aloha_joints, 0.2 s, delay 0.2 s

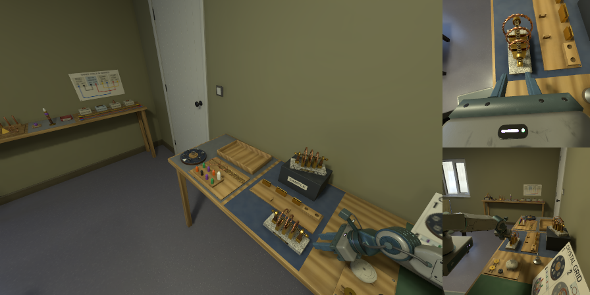R joints 59 67 84 126 124 -37 -28, 480 135 118, 10 60 -79, 99 -17 0, 38. Torso joints 514. Base. Camera -6 205 728, 66 53 -53, 62 -78 0
[1.037, 1.162, 1.472, 2.199, 2.163, -0.646, -0.489, 0.35, 0.514, 0.000, 0.000, 0.000]

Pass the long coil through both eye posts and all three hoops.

[1.211, 1.131, 1.655, 2.284, 2.275, -0.745, -0.514, 0.46, 0.514, 0.000, 0.000, 0.000]
